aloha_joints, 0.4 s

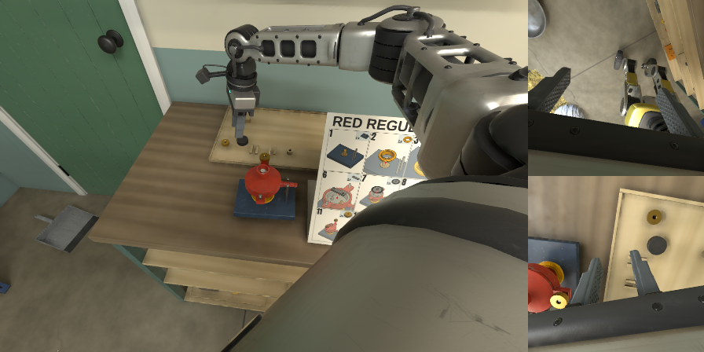R joints 78 52 -88 76 -89 74 138, 524 -321 932, 6 14 -99, 90 -44 -1, 36. L joints -3 124 36 118 -45 98 -137, 293 278 1247, 0 0 -100, 0 -100 0, 110. Torso joints 474. Base. Head -41 51. Camera 98 -49 1342, 48 -41 -77, -65 -76 0
[-0.055, 2.167, 0.633, 2.054, -0.783, 1.704, -2.387, 1.00, 1.359, 0.914, -1.538, 1.323, -1.557, 1.297, 2.413, 0.33, 0.474, 0.000, 0.000, 0.000, -0.708, 0.886]

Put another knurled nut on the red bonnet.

[-0.056, 2.167, 0.633, 2.054, -0.783, 1.704, -2.388, 1.00, 1.302, 0.737, -1.499, 0.974, -1.532, 1.173, 2.515, 0.33, 0.474, 0.000, 0.000, 0.000, -0.707, 0.886]
